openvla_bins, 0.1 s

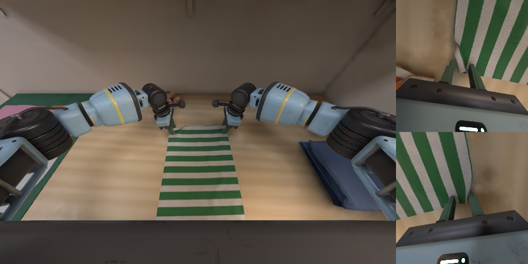R 128 -19 647, -18 56 81, 0 -82 57, 31. L -123 -15 647, 17 57 80, -1 82 -58, 32. Base. Head 0 52. Camera 1303, 0 -62 -78

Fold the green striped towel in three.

128 126 130 130 128 128 100 128 126 130 128 128 128 99 128 128 128 128 128
